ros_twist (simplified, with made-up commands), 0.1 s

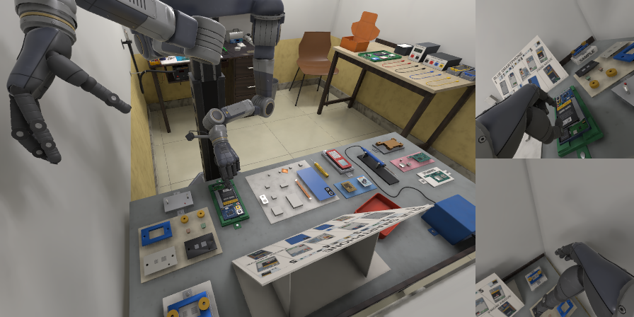R 613 -332 471, 38 43 -82, 58 -80 -15, 96, tips 15 -12 123, 21 106 124, 4 106 125, -13 107 122, -28 104 102. L 433 -78 62, 37 0 -93, -93 -1 -37, 16, tips 18 -30 116, 15 -78 129, 6 -44 75, -10 -40 66, -22 -39 60. Base. Camera 933 -218 654, -69 25 -68, 34 94 1

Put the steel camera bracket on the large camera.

right_twist: {linear: {x: 0.000, y: 0.000, z: 0.000}, angular: {x: 0.00, y: 0.00, z: 0.00}}
right_gripper: {position: 0.096}
right_thumb: {thumb_x: 0.000, thumb_y: 0.000, thumb_z: 0.000}
right_index: {index_x: 0.000, index_y: 0.000, index_z: 0.000}
right_middle: {middle_x: 0.000, middle_y: 0.000, middle_z: 0.000}
right_ring: {ring_x: 0.000, ring_y: 0.000, ring_z: 0.000}
right_little: {little_x: 0.000, little_y: 0.000, little_z: 0.000}
left_twist: {linear: {x: 0.000, y: 0.000, z: 0.000}, angular: {x: 0.00, y: 0.00, z: 0.00}}
left_gripper: {position: 0.069}
left_thumb: {thumb_x: 0.000, thumb_y: 0.000, thumb_z: 0.000}
left_index: {index_x: 0.000, index_y: 0.000, index_z: 0.000}
left_middle: {middle_x: 0.000, middle_y: 0.000, middle_z: 0.000}
left_ring: {ring_x: 0.000, ring_y: 0.000, ring_z: 0.000}
left_little: {little_x: 0.000, little_y: 0.000, little_z: 0.000}
cmd_vel: {linear: {x: 0.000, y: 0.000}, angular: {z: 0.00}}
